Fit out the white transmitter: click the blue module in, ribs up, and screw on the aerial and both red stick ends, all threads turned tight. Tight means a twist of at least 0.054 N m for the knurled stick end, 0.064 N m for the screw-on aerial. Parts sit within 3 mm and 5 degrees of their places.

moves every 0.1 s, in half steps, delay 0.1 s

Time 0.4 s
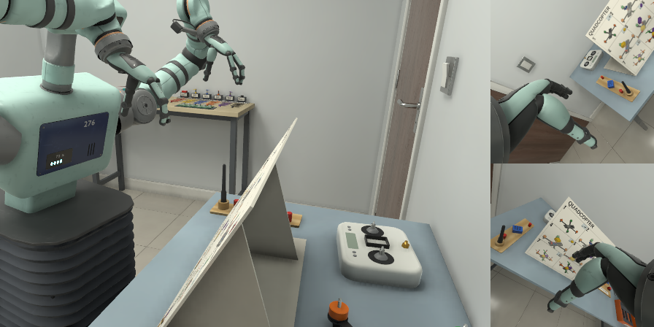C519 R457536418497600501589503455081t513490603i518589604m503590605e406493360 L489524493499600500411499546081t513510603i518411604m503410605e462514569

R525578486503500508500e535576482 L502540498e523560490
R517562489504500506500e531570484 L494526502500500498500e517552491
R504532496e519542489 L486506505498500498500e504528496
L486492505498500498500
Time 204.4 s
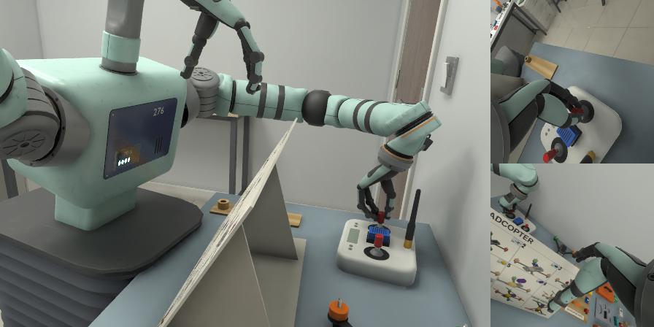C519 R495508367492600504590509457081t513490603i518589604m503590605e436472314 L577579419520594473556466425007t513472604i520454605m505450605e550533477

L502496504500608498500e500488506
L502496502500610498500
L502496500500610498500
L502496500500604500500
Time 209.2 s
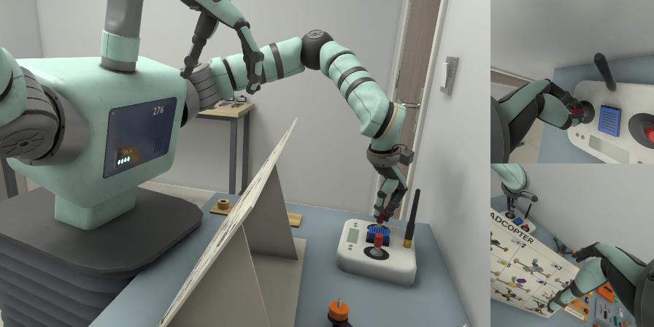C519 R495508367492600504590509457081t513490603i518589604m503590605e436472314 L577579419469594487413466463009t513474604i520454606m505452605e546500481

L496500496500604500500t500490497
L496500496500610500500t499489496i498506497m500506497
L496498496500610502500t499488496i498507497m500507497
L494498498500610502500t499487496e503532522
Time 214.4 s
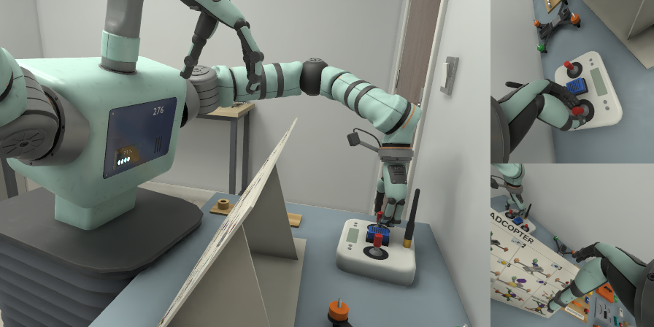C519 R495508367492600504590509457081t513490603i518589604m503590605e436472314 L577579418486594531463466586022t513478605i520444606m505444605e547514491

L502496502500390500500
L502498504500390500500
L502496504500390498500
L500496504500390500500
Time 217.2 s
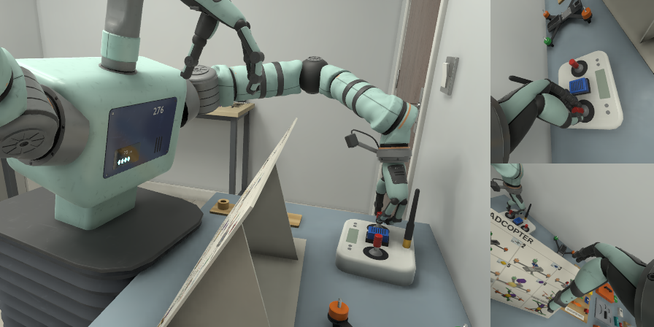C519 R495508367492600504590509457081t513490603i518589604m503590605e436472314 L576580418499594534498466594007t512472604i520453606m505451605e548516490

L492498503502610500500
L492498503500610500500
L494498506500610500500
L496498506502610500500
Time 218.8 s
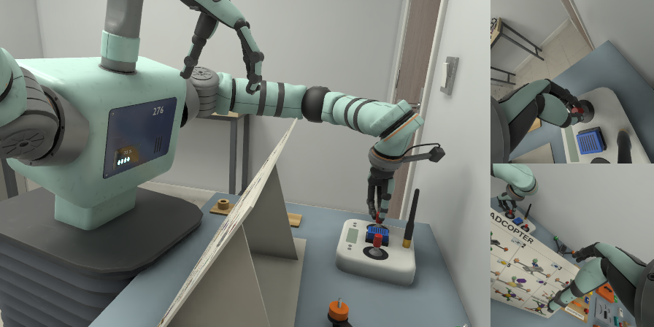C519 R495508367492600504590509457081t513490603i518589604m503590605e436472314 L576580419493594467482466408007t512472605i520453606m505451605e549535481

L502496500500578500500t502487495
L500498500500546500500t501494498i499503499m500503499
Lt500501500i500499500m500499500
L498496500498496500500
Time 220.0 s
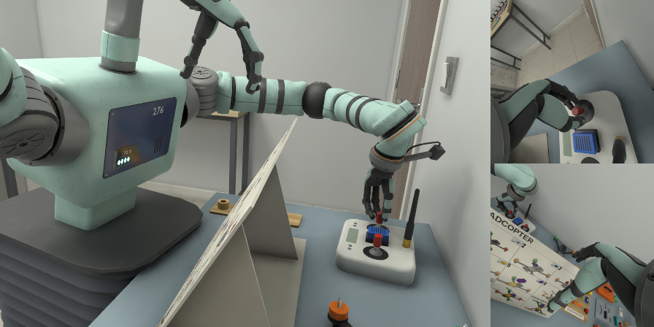C519 R495508367492600504590509457081t513490603i518589604m503590605e436472314 L576580419514594469537466414022t512478604i520443606m505444605e550528478

L494496498500392500500
L494496498500392500500
L494496498500390500500
L496496496500390500500
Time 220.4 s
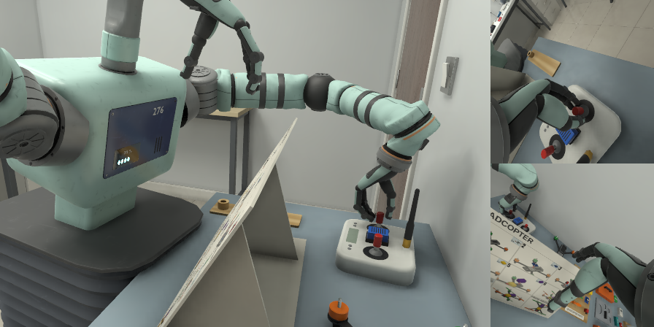C519 R495508367492600504590509457081t513490603i518589604m503590605e436472314 L576580419532594490589466470021t513477604i520444605m505444605e550524478

L498496496498392500500
L500496496498392500500
L500498496500392500500
L500498496500390500500
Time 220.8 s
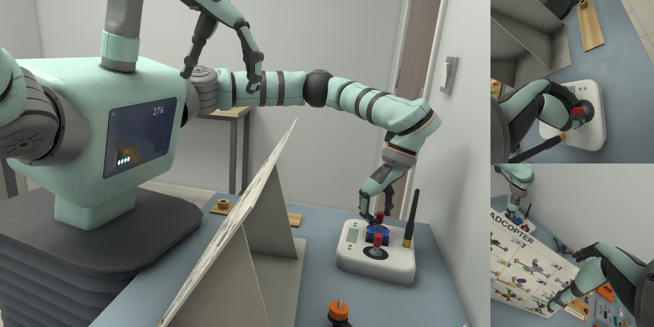C519 R495508367492600504590509457081t513490603i518589604m503590605e436472314 L576580418530594517582466546021t513477604i520444605m505444605e549522482

L500496496498390500500
L502496498498392500500
L502498500500392500500
L504496500500390500500e493470518
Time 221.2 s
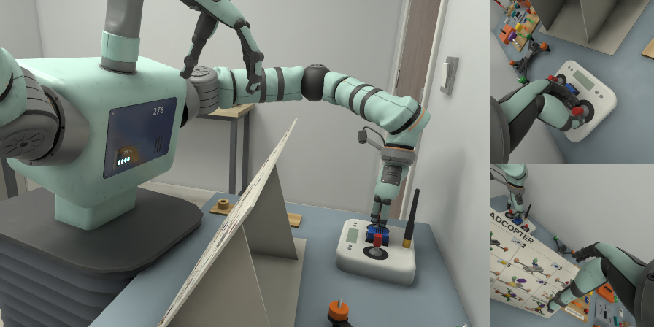C519 R495508367492600504590509457081t513490603i518589604m503590605e436472314 L576580418507594534521465591021t513477604i520444605m505444605e548518489

L504496500498390500500
L502496500498392500500
L502496502500390500500
L502496504500390500500
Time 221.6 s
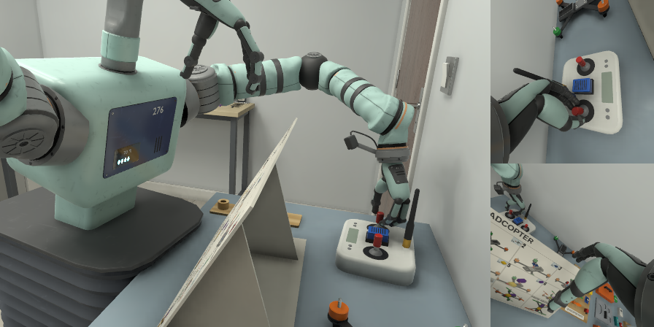C519 R495508367492600504590509457081t513490603i518589604m503590605e436472314 L577580418480594528446466577021t513477604i520444605m505444605e547511491

L502496504500390500500e497466480
L500496504500390500500
L500496504500390498500i500501500
L500496506500390498500t500496500i500505500m500504500
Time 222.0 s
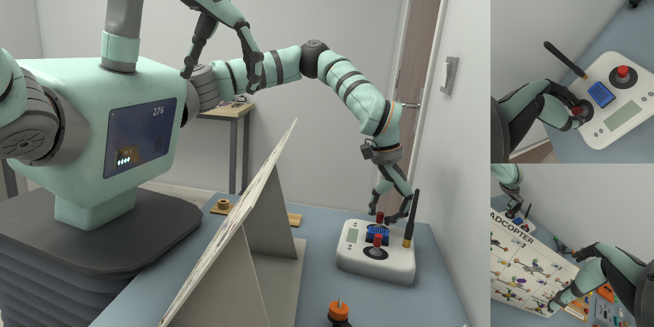C519 R495508367492600504590509457081t513490603i518589604m503590605e436472314 L577580419466594504407466512021t513477604i520444605m505444605e546504486

L498496506500390500500
L496496506500406500500t500496500i500505500m500504500e495474456
L496498504500428500500t500496500i500505500m500504500
L498496502500458498500i500505500m500504500
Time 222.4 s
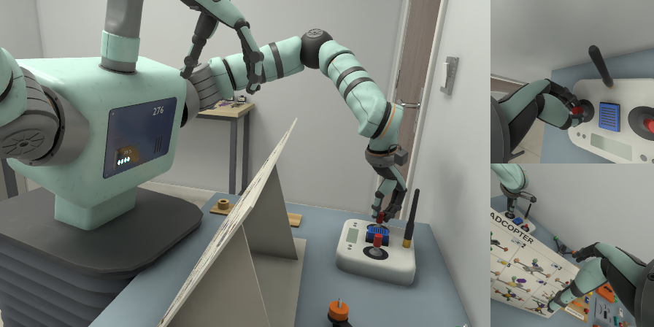C519 R495508367492600504590509457081t513490603i518589604m503590605e436472314 L577580419471594481421465449012t512474604i520449606m505449605e545498479

Lt500501500i499500500m500504500
L498498500500498500500m500505500
Lt501497499i499503499m500500499
Lt501491498i499506498m500502498
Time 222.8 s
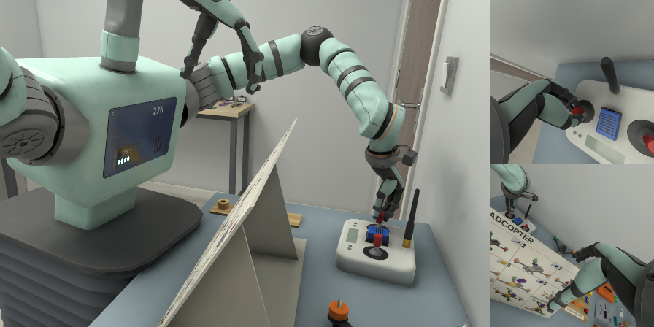C519 R495508367492600504590509457081t513490603i518589604m503590605e436472314 L577580419473594479425466443011t512475604i520450606m505451606e545497478

L498498500500520500500t502486496i499508498m500505497
L498498498500548500500t501489497m500505498
L500498498500574500500
L500498496500596500500t501488497
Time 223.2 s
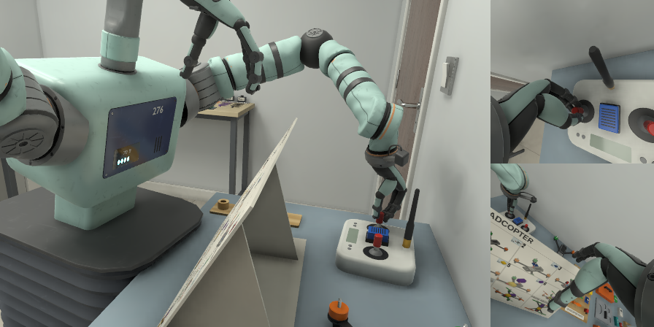C519 R495508367492600504590509457081t513490603i518589604m503590605e436472314 L577580419468594489411466471009t512473604i520452606m505451605e545500482

L498498496500608500500t501487496i499507497m500506498
L496498496500610502500t502485495i499508497
L496498496500610502500m500506497
L494498496500610500500
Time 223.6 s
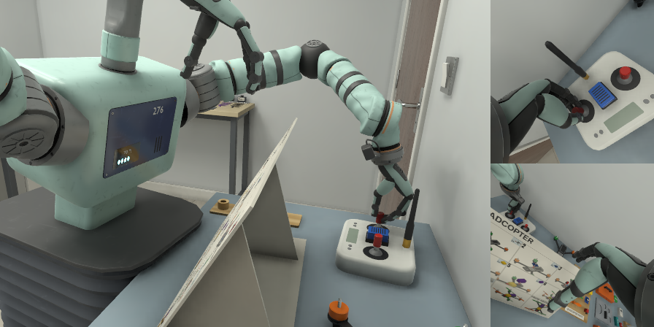C519 R495508367492600504590509457081t513490603i518589604m503590605e436472314 L577580419470594517418466546008t513472604i521453605m505451605e546507489

L494498498498610500500
L492498497500610502500t500486495e506532500
L492498499500610500500e507528492
L492498499500610500500
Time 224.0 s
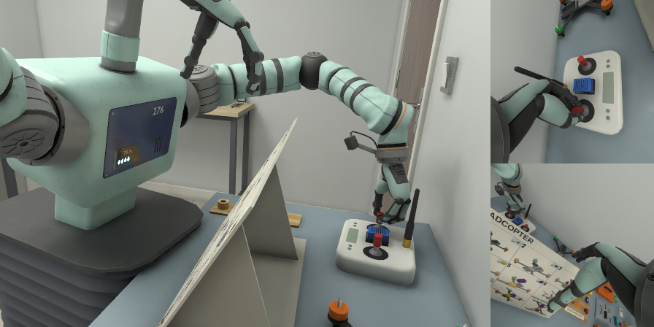C519 R495508367492600504590509457081t513490603i518589604m503590605e436472314 L577580418496594534489466593008t513472604i521453605m505451605e547514491

L492498501502610500500
L492498503502610500500
L492498505500610500500
L494498506500610500500
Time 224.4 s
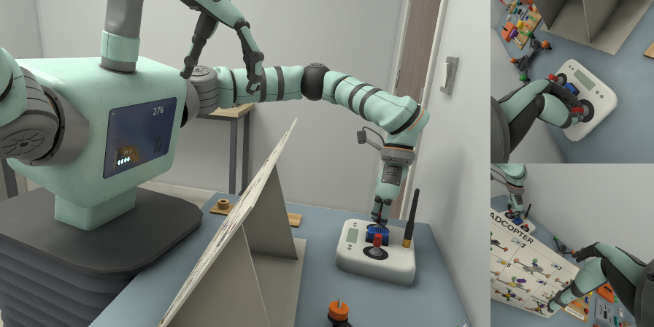C519 R495508367492600504590509457081t513490603i518589604m503590605e436472314 L576580418520594527554466577008t513472604i521453605m505451605e549520487

L494498506502610500500
L495498508502610500500e505510462
L497498508502610500500
L497498508500610498500
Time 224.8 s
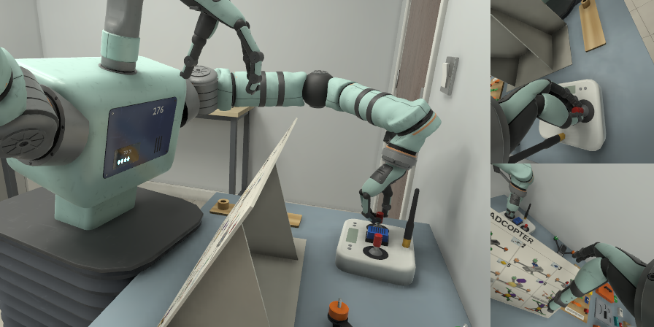C519 R495508367492600504590509457081t513490603i518589604m503590605e436472314 L576580419533594504594467511007t513472604i521453605m505451605e550523480

L499498508500608498500
L502498506502608498500
L504498506502608498500
L504498506500608500500
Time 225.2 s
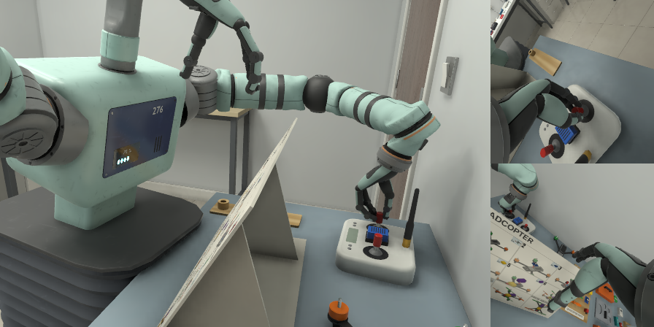C519 R494508367492600504590509457081t513490603i518589604m503590605e436472314 L576580419523594475564466431007t513472604i521453605m505451605e550526478

L504498504500610500500
L506498502500610498500
L506498502500608498500
L504496500500608500500
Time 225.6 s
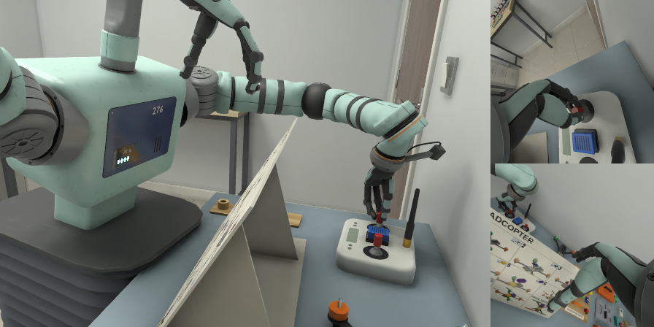C519 R495508367492600504590509457081t513490603i518589604m503590605e436472314 L576580419500594466501466406007t514472604i521453605m505451604e549532480

L502496500500596500500
L502496500498576500500t497486495i497509496m500505498
L500496500498548500500
Lm500503499
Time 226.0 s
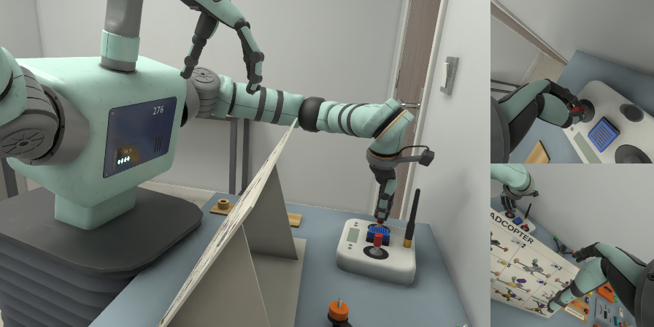C519 R495508367492600504590509457081t513490603i518589604m503590605e436472314 L577580419481594471450466421007t516472604i520452605m505453604e548541483

L496496500500504498500
Lt494486495
Lt495487495i498509497m500502499
L496498500498498500500t497494499i499504499m500501500
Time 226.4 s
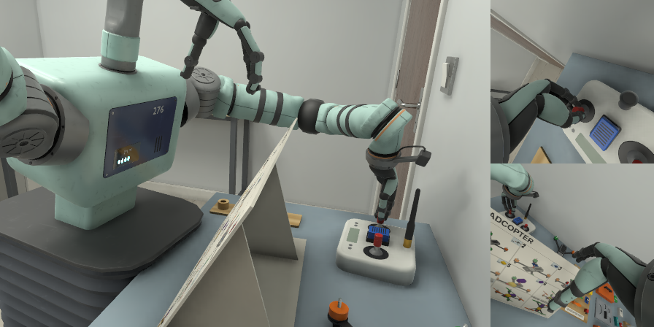C519 R495508367492600504590509457081t513490603i518589604m503590605e436472314 L577580419482594472448466421007t516472604i520451605m505453604e548541483

L496498500498494500500t500501500i501500500m500499500
L496498500500488500500i500499500
L496498500500484500500t500502500i500499500m500498500
L496496502496476496500t500502500i499498500m500497500
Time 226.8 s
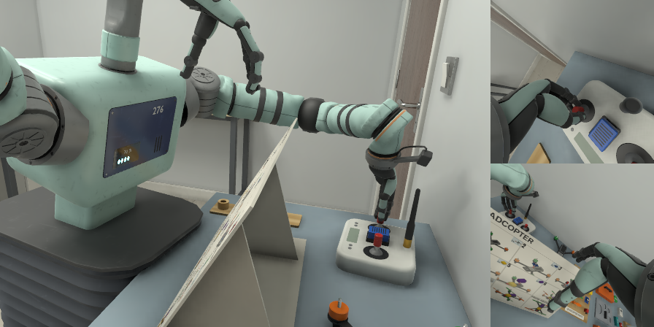C519 R495508367492600504590509457081t513490603i518589604m503590605e436472314 L577580419484594470455466417010t517474605i520450606m505452604e548539482

L494496502495466488500t500504499i500496499m500495500
L492494501494448478500t498507500i500491499m500491501
L492494501492430469500t497505500
L490496499496422466500i500495500
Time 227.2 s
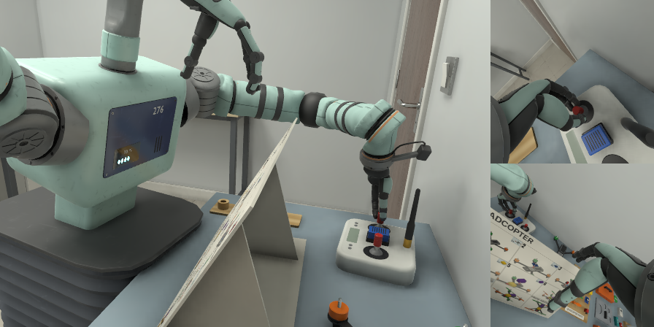C519 R495508367492600504590509457081t513490603i518589604m503590605e436472314 L576580419512593465484467407024t515479604i520442605m505444605e549535483

L490496497502418464500t498501500m501497500
L490496493508418464500
L491498491514420467500t499498500m500501500
L494500494514430473500i500499500m500501500
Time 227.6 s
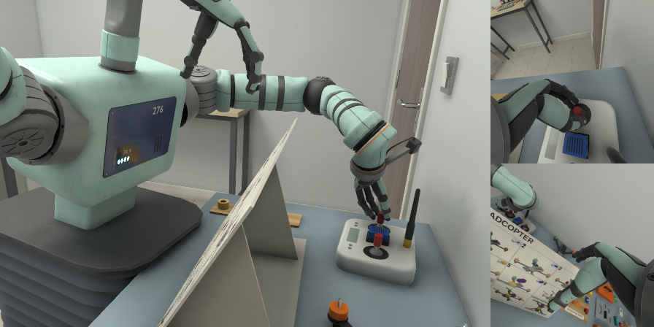C519 R495508367492600504590509457081t513490603i518589604m503590605e436472314 L576580419551585491533470411026t513480604i520441605m506442605e550523471

L496500496513446479500t500491498i499503500m500504499
L496500498509468489500t500499500i500502500m500501500
Lt500495499i500502500m500503499
Lt500503501i500499501m500499501
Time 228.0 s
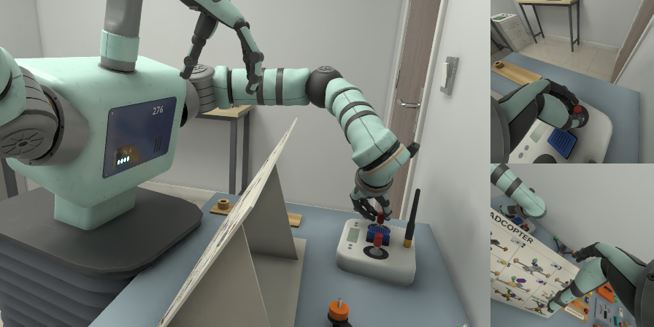C519 R495508367492600504590509457081t513490603i518589604m503590605e436472314 L576580419560580511553471420019t513475604i520443605m505444605e549519461

Lt500498500i500501500m500501500
Lt500503501m500499501
Li500502500
Lt500498500i500503500m500504500
Lt500495500i500504500m500506500
Li500505500
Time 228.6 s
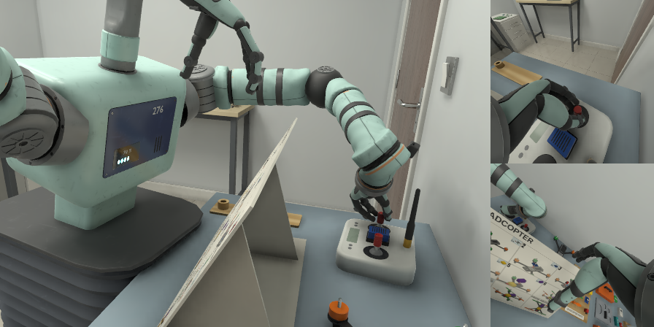C519 R495508367492600504590509457081t513490603i518589604m503590605e436472314 L576580419559580511553471420018t513476604i520445605m505446605e549519462

Lt500496500i500505500m500505500
Lt500501500i500505500m500501500
Li500505500
Li500505500m500500499
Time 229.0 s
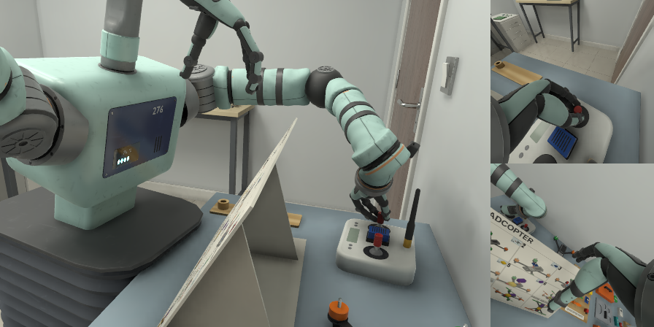C519 R494508367492600504590509457081t513490603i518589604m503590605e436472314 L576580419559580511553471420012t513474605i520450605m506449606e549519462

Lt500492498i499503499m500505498
Lt501482494i498507497m499510496
Lt502476491i498510495m499512495
L498498502500506500500t502481493i499508496m499510495
L498498504500524500500t503480492i498508496m499512494
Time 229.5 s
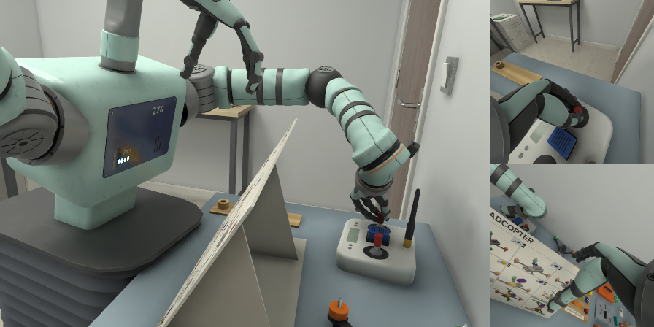C519 R495508367492600504590509457081t513490603i518589604m503590605e436472314 L576580419559580510552471420008t512472604i520453605m505450605e549520462

L498500506500542500500t504477490i498509496m499513494
L500500506500556500500t504474489i498510496m500514494e507538549
L500500506498560500500m500513494
L502498506498556498500
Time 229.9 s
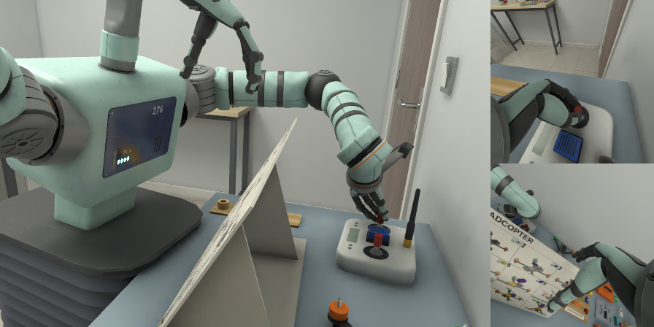C519 R494508367492600504590509457081t513490603i518589604m503590605e436472314 L576580419558580487518471406009t516473605i520453605m506451605e550526472

L502498506500544498500t500474488
L500498504500524498500t498476490i498508497m499510496
Lt496478491i498506498m500508497
Lt498479491i498507497m500508496
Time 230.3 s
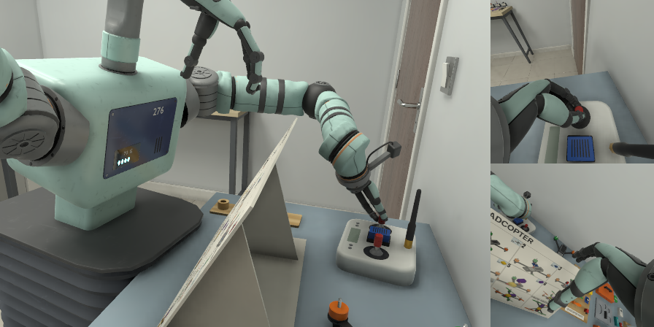C519 R495508367492600504590509457081t513490603i518589604m503590605e436472314 L576580419555580475497472404006t515471604i520454604m505452604e550530478

Lt498482493i499506498m500507497
Lt498481492i499507497
hold
L498498500498498500500t499491497i499503499m500504499
L498498500498494500500t500499500i500499500m500499500
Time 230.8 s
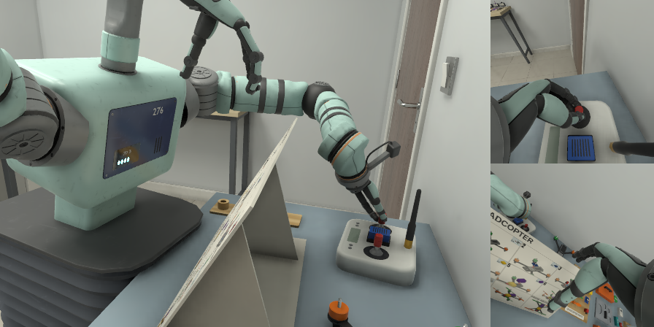C519 R495508367492600504590509457081t513490603i518589604m503590605e436472314 L576580419555580475498471404008t515473605i520453605m505452604e550530478

L498498500500490500500t501500500i500499500
L498498500500484500500t500500499i500498500m500498500
L496496498500478500500t500500499i500498500m500497500
L496496498500472500500t500502499i500496500m500495500
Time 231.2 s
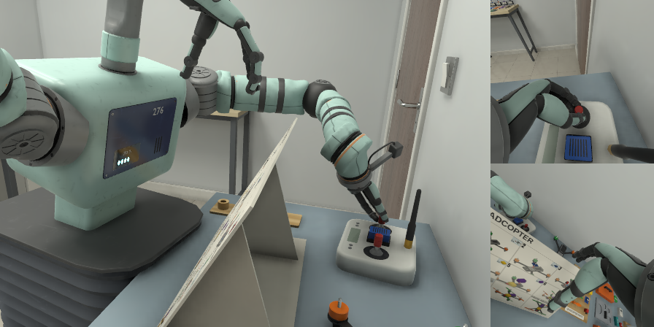C519 R495508367492600504590509457081t513490603i518589604m503590605e436472314 L576581419558580482510471405013t515476605i520451605m505450604e550527474

L498496496500458500500t499503500i500494501m500495501
L500494494500444500500t498503500m500496501
L500494494500446498500t498501500
L498494494500458500500i500498500m500498500
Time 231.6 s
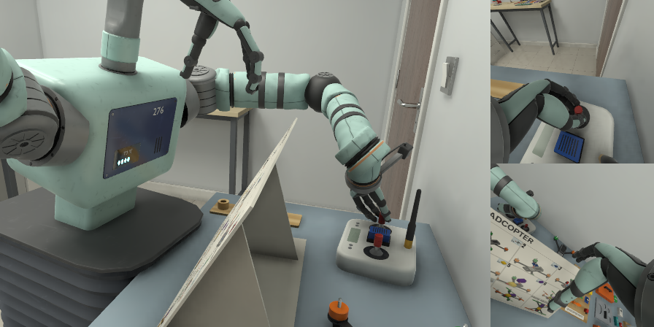C519 R495508367492600504590509457081t513490603i518589604m503590605e436472314 L577580419560580502540472413020t514478604i520445606m505445605e549521464

L498496498498476500500t499499500
hold
L498496502500498500500
hold
